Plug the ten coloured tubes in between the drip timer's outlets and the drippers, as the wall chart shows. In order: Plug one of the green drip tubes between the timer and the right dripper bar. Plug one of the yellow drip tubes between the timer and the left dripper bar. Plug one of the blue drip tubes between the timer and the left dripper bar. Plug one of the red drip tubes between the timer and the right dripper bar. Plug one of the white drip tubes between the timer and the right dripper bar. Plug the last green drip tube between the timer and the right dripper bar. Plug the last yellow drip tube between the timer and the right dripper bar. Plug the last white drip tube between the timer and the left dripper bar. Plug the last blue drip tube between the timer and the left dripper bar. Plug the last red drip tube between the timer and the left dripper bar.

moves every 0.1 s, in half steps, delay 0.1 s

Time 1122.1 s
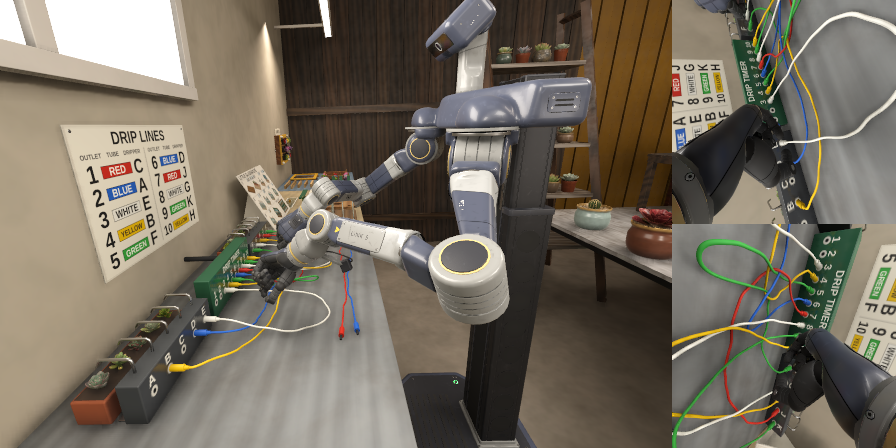C517 R457592501472568568425528441009t517530607i518564608m507544574r490540566l479539559e522561550 L454592409444572459548488413008t518470607i518436608m507457574r490460566l479461559e542549346

R531498571492534508500e543520525 L536498501502462504500e505548528
R531498569492534508500e546520523 L534498503502462504500
R533500569494534510500e548520523 L536500503502464502500
R533500569494532512500e552520523 L536502501502464502500
R533500569494532512500e554518521 L536502501502462502500
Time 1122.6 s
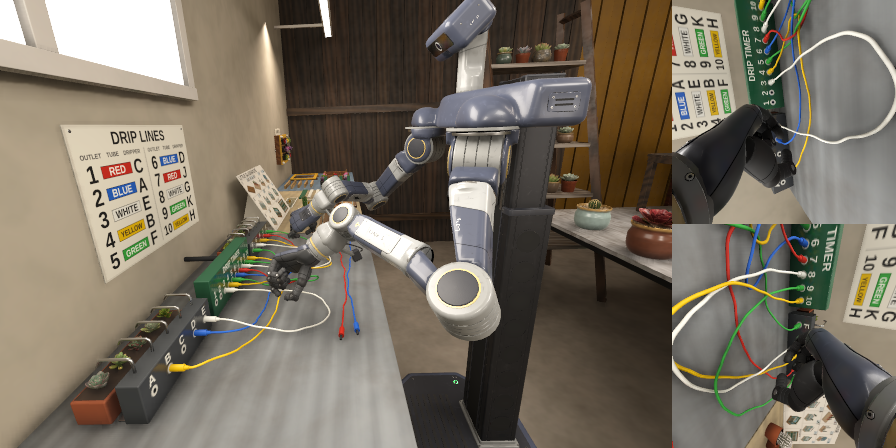C517 R467592520488571569407517467009t517530607i518564608m507544574r490540566l479539559e535567557 L465592409459572444575492435008t518470607i518436608m507457574r490460566l479461559e544563353

R531500569494530512500e556516519 L536502501502462502500
R533502571494530512500e560516517 L536502501502464504500
R533502573494528512500e562514515 L538504501502464504500
R533504573496526512500e566510517 L538508501502462502500
R536506575496522510500 L536514501502462502500
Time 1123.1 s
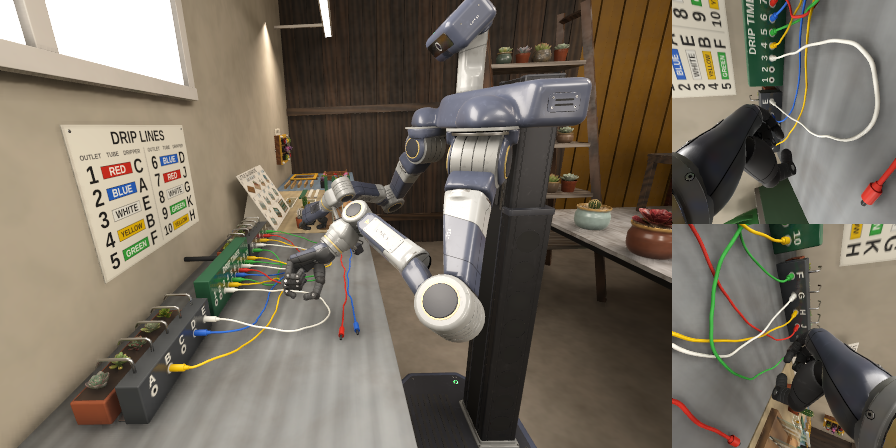C517 R475593538498574567401505491009t517530607i518564608m507544574r490540566l479539559e552572563 L474593409476573436592496462008t518470607i518436608m507457574r490460566l479461559e543572363

R538508579498514506500 L534520501502464502500
R540514581 L532526501502464502500
R540524581e588480522 L528534499502464502500
R538536579e586474518 L520540500502468502500
R531546563e570482509 L512538500502478502500
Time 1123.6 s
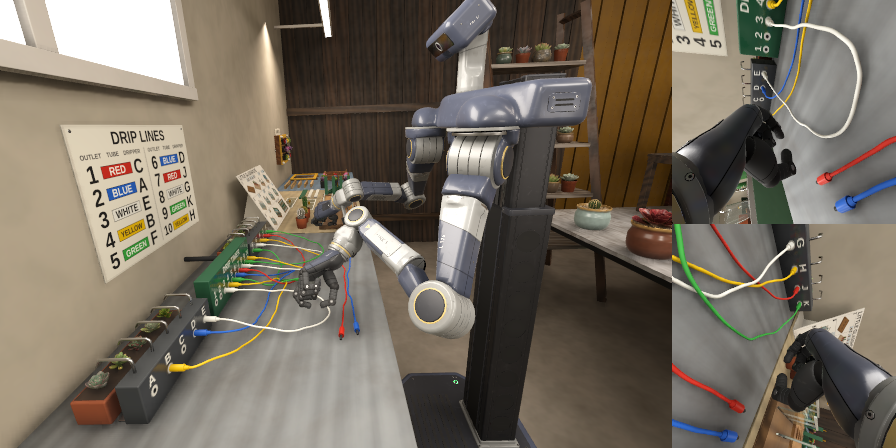C517 R485596560501575566400500501009t517530607i518564608m507544574r490540566l479539559e575570568 L483600409498575433600499496008t518470607i518436608m507457574r490460566l479461559e544580374

R519548538e540486505 L508532500
R510536516e514488508 L504520498
R504516504e502492506 L502508498500500500500
hold
hold
